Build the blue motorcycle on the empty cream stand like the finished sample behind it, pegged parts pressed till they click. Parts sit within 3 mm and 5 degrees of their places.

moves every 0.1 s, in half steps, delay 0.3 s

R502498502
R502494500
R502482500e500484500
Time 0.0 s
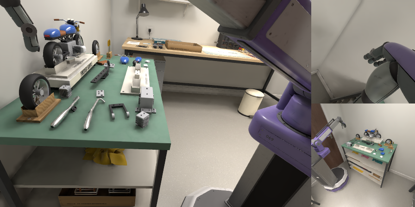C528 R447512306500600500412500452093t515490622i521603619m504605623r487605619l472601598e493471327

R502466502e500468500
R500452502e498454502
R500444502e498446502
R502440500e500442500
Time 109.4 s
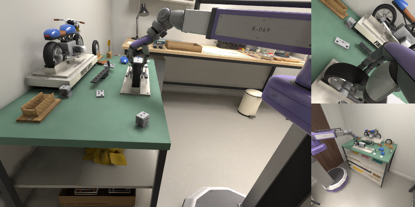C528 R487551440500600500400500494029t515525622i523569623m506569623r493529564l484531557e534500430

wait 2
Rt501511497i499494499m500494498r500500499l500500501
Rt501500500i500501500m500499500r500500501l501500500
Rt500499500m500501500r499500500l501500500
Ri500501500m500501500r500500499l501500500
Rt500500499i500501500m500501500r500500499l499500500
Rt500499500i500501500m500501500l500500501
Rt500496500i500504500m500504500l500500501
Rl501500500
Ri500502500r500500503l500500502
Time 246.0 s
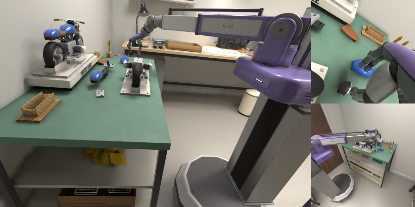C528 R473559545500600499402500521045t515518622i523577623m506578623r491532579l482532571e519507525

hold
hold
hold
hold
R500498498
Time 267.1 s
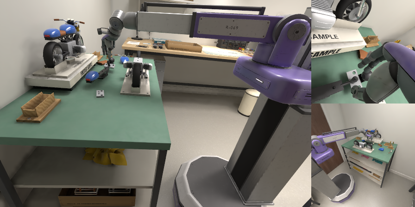C528 R439556489497599511436490576039t515521622i524575623m506575623r492531576l482531569e485507459

R501510464492438494500
R499510468492444496500
R499510476494458496500
R499506484494472498500
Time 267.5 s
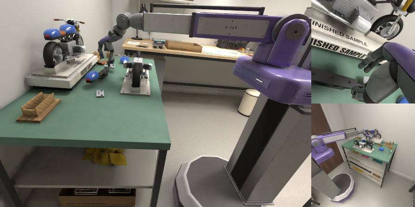C528 R439558480498600504407497538039t515521622i523574623m506575623r492531578l482532571e492507463

R502502492496486500500
R502500498
hold
hold
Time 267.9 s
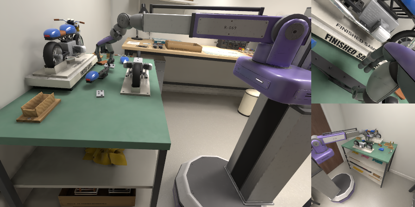C528 R439560475500600501401499512039t515521622i523574623m506575623r492531578l482532571e491508468

hold
R503492474504500498500t500502500i500496500m500497500
R502486442508500498500t500501500i500497500m500499500
R500482406512500500500t501506499i500495499m500496499r500500499l501500499
R497482388514502499500t500501500i500499500r499500500l501500500
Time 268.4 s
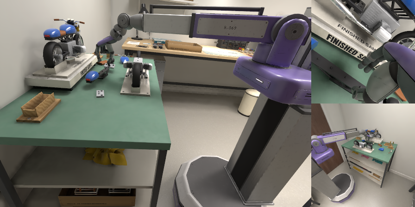C528 R439560475499600500401499511039t515521622i523574623m506575623r492531578l482532571e491508468

R497490386514502497500t500501500i500499500m500499500
R498502396512500496500t500505499i500497500m500497500r500500498l501500499
R499514420510500496500t500501500i500501500m501500500r500500499l500501501
R500524446508500498500i500501500m500499500r501500500
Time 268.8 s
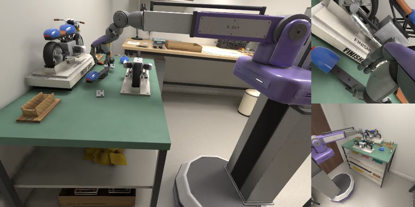C528 R439557455501600509401500512031t515524622i523569623m506571622r491531578l482532570e492505451

R501530472506500498500r500500501
R502530488508500500500
R500524490512500500500
R499520486518500497500
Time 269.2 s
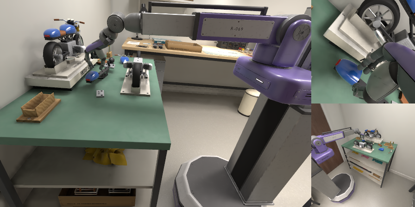C528 R438561440503599517401501512030t515525622i523570623m506570623r492531578l481532570e490507433

R499520486520500497500
R501520486520500497500
R502520490516500499500m501500500
R502520494512500500500
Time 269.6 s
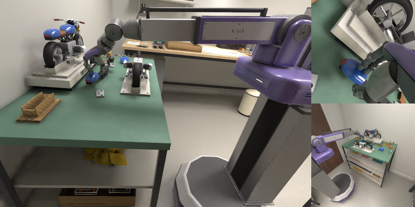C528 R438566438504596526401501512030t515525622i523570623m506570623r491531578l481533571e489513427

R502520498
R502522502502500498500m500501501
R502528504
R504534506
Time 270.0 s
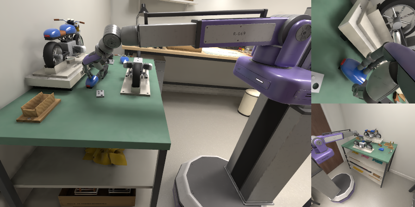C528 R438569436505593537401500512030t515525622i523570623m506569622r491531578l481533571e489518420

R504534508i501501500m501503502
Ri502501500
hold
Rm502504503
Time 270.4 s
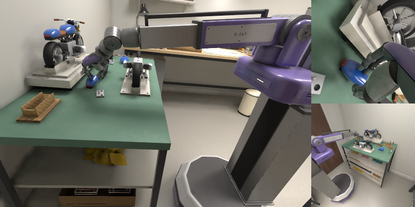C528 R438570436503593538401498512029t515525622i522570623m505568621r491531578l481533571e489519419

Ri502501500
R504534508
R504536508i502501500m502505503
Rm502505504
Rm502506504
Ri502502501m502506505
R504536508
Rm503507505
R504534508m503508505
R504522506
R504506506i498499499m503509505
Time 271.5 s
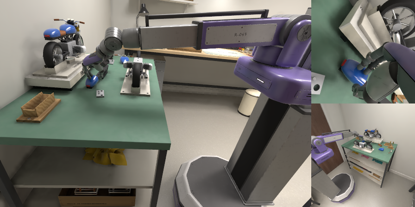C528 R438570436501592538401497511029t515525622i525571623m506568621r491531578l481533571e489520419

R502496508492502492500
R502486512488500496500m502509503
R501480516482500499500
R503474518478500501500m499501499
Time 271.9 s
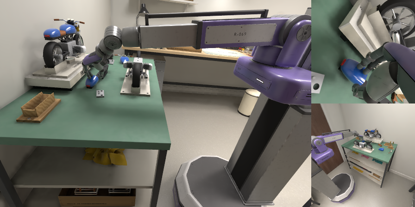C528 R438569436503593538401499512030t515525622i525571623m507569624r491531578l481533571e489519419

R503472518476500501500m499497498
R505470520478500501500m498494497
R503468520484500501500m498495497
R503466526490502502500t500498500i500502500m499499498
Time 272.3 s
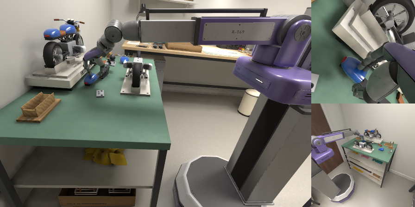C528 R438565438504597526401501512034t515525622i524570622m508576626r491531578l481533571e489514425

R502470546492500502500t500496500i500504500m499502499
R505478572492500502500m500503500
R506490596488500504500t500498500
R506500608484498505500
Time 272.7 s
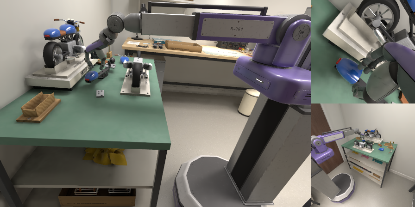C528 R438559443503599515401501512033t515524622i524571622m506572623r491531578l481533571e490507433

R504508608484498503500
R504510594486498503500
R505510570
R506508546496500500500
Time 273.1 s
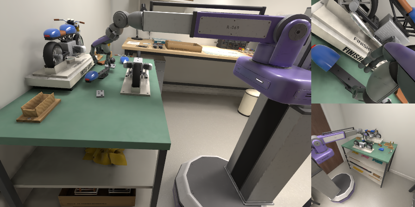C528 R439558462501600506401500511038t515521622i524574622m506574623r491531578l481533571e491506452

R503504522
R502500508498500500500
hold
hold
